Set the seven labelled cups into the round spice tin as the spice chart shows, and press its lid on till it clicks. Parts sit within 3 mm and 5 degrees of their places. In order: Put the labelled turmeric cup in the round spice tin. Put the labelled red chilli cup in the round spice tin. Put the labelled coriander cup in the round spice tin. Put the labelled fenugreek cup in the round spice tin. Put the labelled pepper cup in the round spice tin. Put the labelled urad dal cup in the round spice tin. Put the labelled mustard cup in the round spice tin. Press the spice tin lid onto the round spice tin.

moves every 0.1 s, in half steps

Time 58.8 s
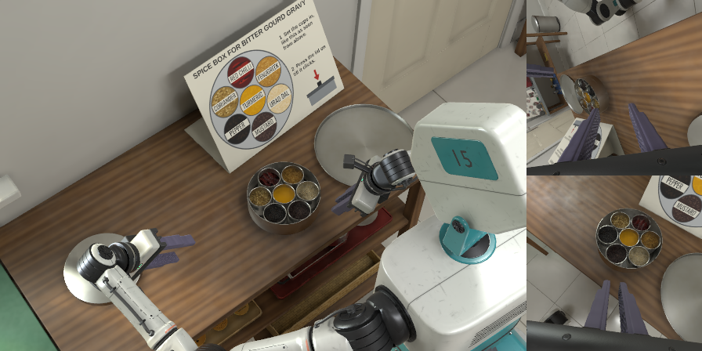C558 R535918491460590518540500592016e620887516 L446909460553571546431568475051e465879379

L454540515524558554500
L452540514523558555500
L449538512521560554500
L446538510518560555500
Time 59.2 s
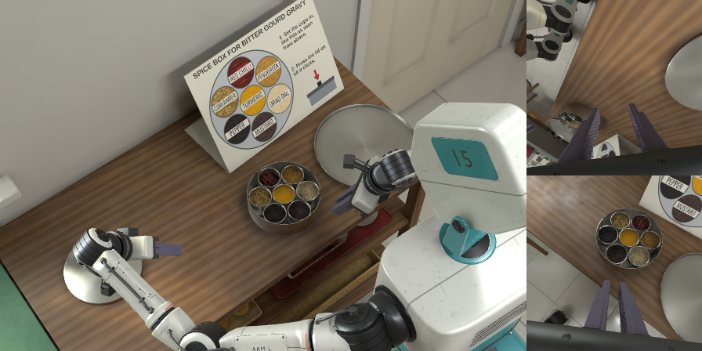C558 R535918491460590518540500592016e620887516 L435917462542583538409536521051e464876389

L444536509516560556500
L443534506512562554500
L441534505510562554500
L439532505505562554500
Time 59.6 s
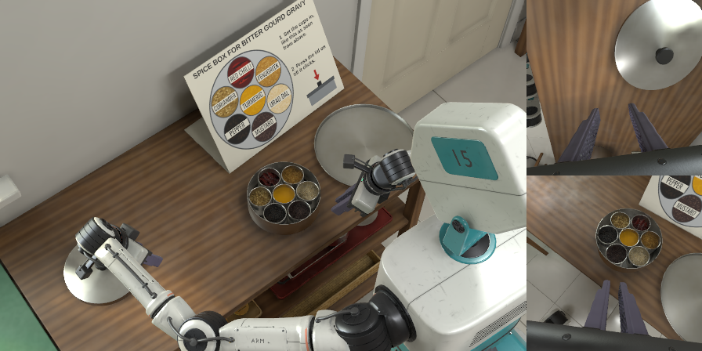C558 R535918491459590518540500592016e620887516 L423925463522593530423497564051e464874394

L435528503502564555500
L437524504499564553500
L438522503497564552500
L440520504493566551500
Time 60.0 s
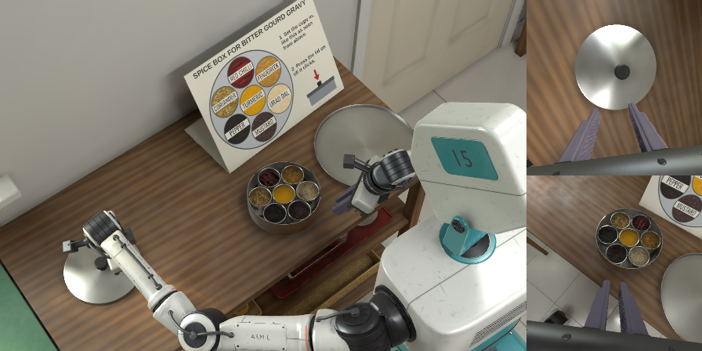C558 R535918491459590518540500592016e620887516 L409930464498597524468476592051e464873396

L440518504489566549500
L442514508488564548500e500498493
L444512509485564549500
L453508509485560545500
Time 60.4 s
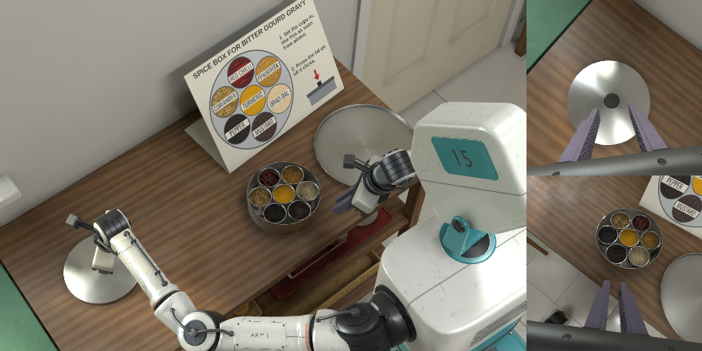C558 R535918491459590518540500592016e621887516 L397933466473594521523485596051e464873395

L463506508485550537500
L473504507488536528500
L484504507492524518500
L491502504496514511500
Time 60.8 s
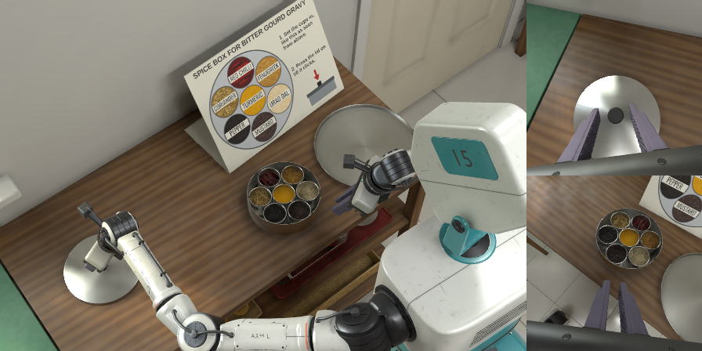C558 R535918491460590517540500592016e621887516 L392934467461590521548500588051e464874394

hold
hold
hold
L501514503
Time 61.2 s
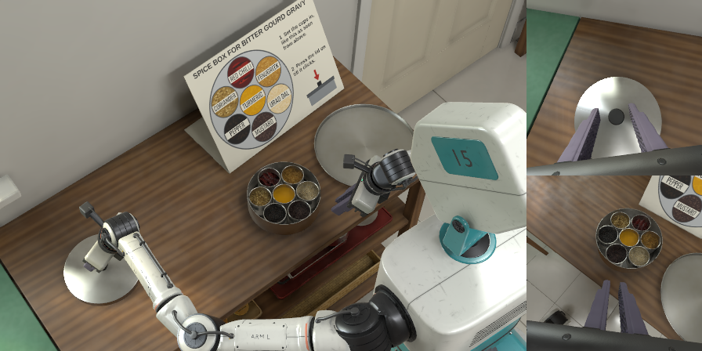C558 R535918491459590517540500592016e621887516 L391934468461589522549500587051e464874393

L501528503
L501540503
L500542500
L500534500
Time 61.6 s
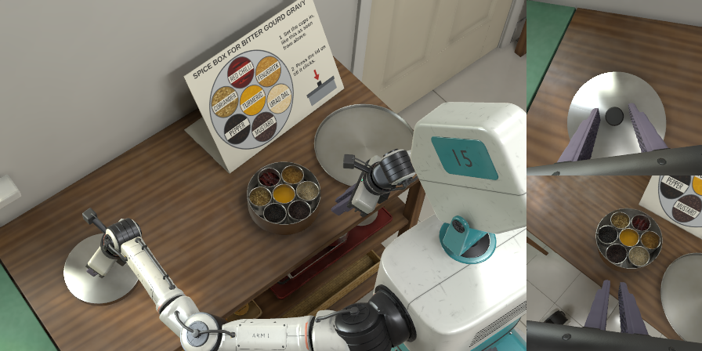C558 R535918491459590518540500592016e621887516 L391943468461589522549500587051e465877395

L500522500
L500510500
hold
hold
L500500500500500500462
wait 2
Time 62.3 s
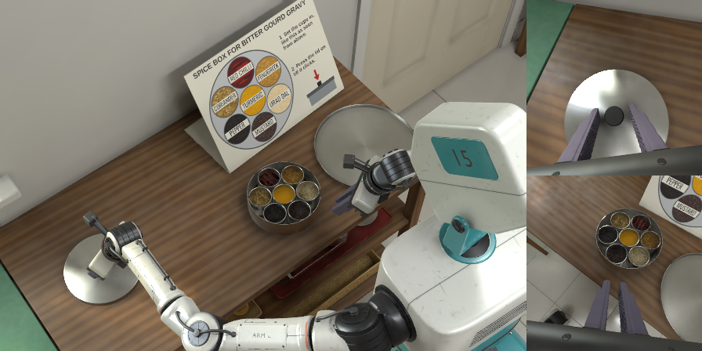C558 R535918491459590517540500592016e621887516 L391945468461589522549500587051e465878395

hold
hold
hold
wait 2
L502488501501502498490
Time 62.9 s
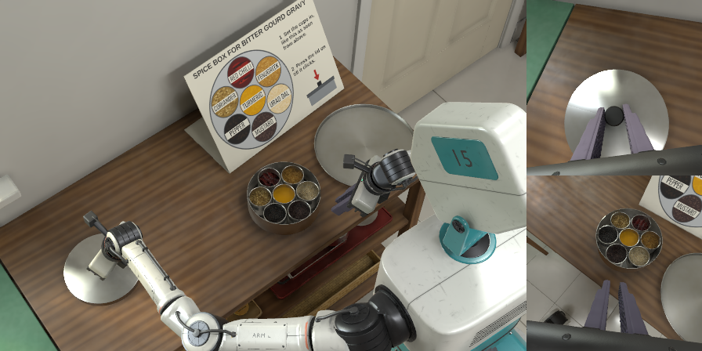C558 R535918491459590517540500592016e621887516 L391945468461589522549500587031e465878395

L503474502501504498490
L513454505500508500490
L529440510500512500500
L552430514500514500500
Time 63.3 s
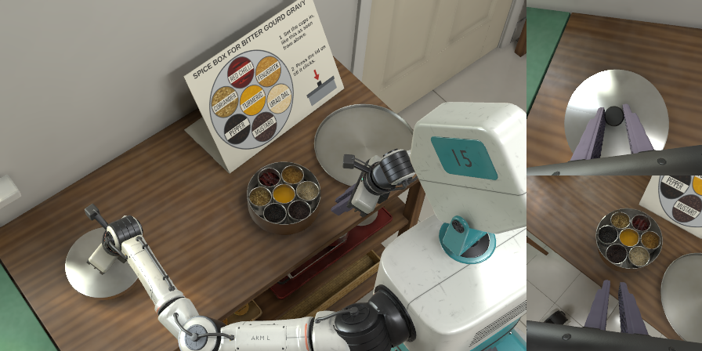C558 R535918491460590517540500592016e621887516 L395936469462589524554500584031e464875392

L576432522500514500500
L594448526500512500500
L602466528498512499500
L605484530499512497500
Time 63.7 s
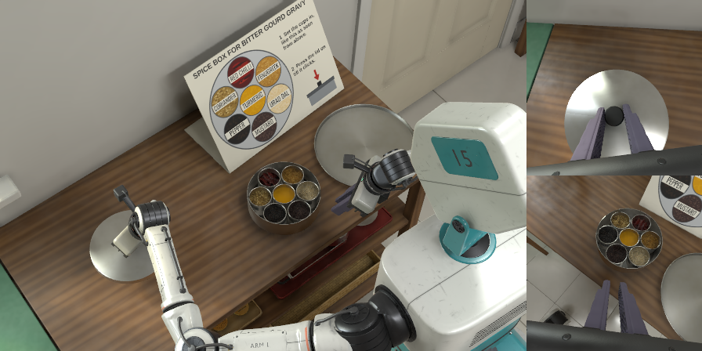C558 R535918491460590517540500592016e621887516 L413924474464589527562500579031e463873385

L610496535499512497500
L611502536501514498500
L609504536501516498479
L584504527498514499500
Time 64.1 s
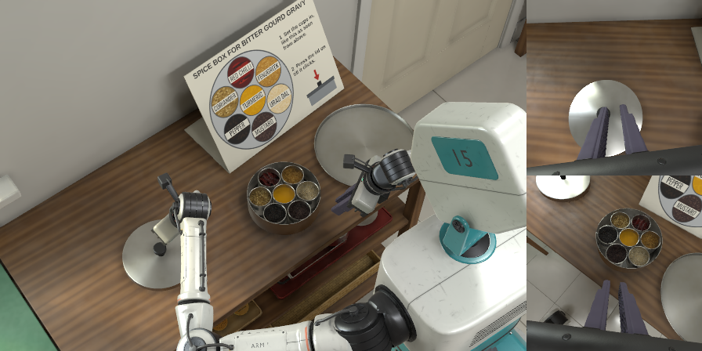C558 R535918491460590517540500592016e621887516 L437924482467589532569500572021e464876386

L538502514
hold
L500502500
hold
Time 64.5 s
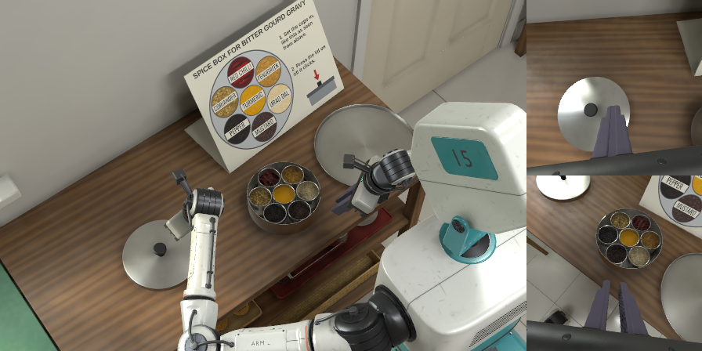C558 R535918491460590518540500592016e621887516 L442924483469590532571500570000e464876388

L500500500500500500540
L492500498500500500540
L484500495500498500540
L474500489500496500540
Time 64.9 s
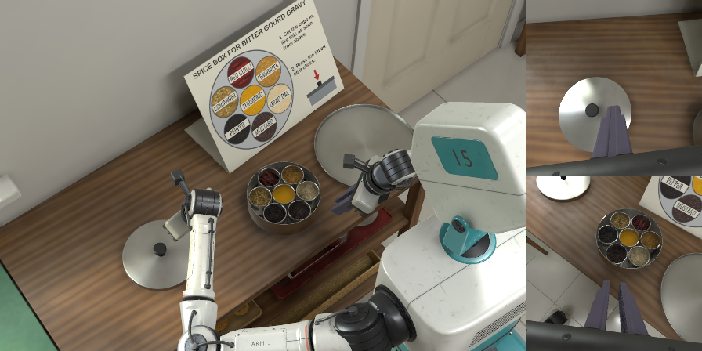C558 R535918491459590517540500592016e621887516 L440924483468590531571500570006e464876387

L464500486498494499540
L453512481498492499524
L444526481499492497500
L455536482499492497500
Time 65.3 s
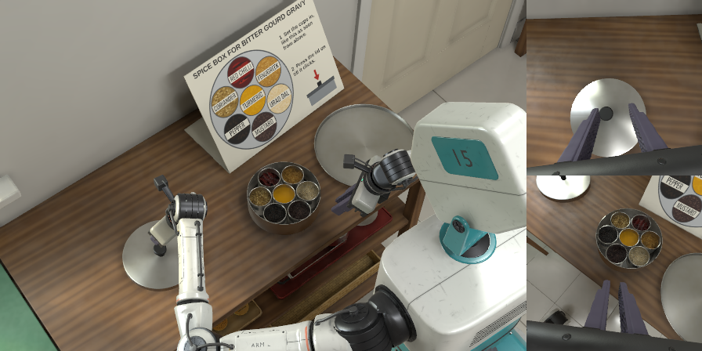C558 R535918491459590517540500592016e621887516 L431927479468590529567500574052e464876386

L472538488500492500500
L487532495
L494522499500498500500
L498512499500498500500
